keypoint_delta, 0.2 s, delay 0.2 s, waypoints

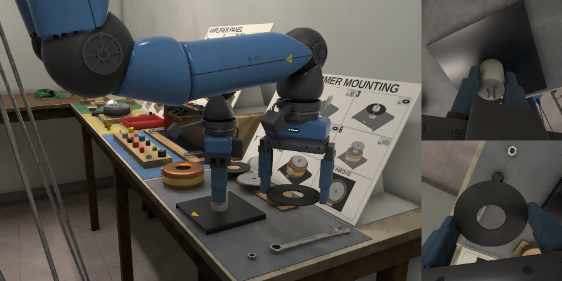R 138 245 600, 0 100 0, -90 0 44, 89. L 16 301 727, 0 100 0, -9 0 -100, 33. Base. Camera 350, 0 26 97, 100 1 0

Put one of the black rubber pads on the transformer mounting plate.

R498499500498500501507502499 L500501500501500487501500513 B500500500
